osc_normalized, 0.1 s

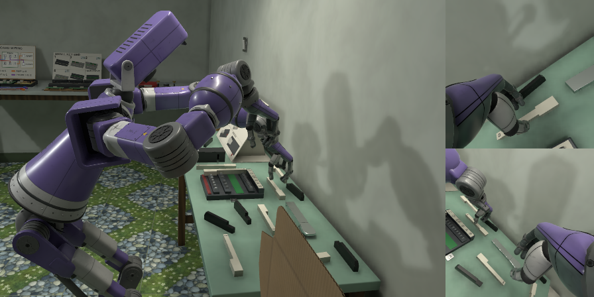R 504 -231 1092, 0 0 -100, 97 24 0, 26, tips 15 26 124, 24 68 126, 6 67 125, -10 40 66. L 658 8 877, -16 0 -99, -99 -1 16, 29, tips 15 -24 124, 24 -69 125, 6 -69 125, -10 -40 66. Base. Camera 191 -1229 1415, 19 93 -32, 98 -18 5

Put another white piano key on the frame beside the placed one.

[0.000, 0.000, 0.000, 0.000, 0.000, 0.000, 0.45, 0.000, 0.000, 0.000, 0.000, 0.000, 0.000, 0.000, 0.000, 0.000, 0.000, 0.000, 0.000, 0.000, 0.000, 0.000, 0.000, 0.000, 0.000, 0.39, 0.000, 0.000, 0.000, 0.000, 0.000, 0.000, 0.000, 0.000, 0.000, 0.000, 0.000, 0.000, 0.000, 0.000, 0.000]
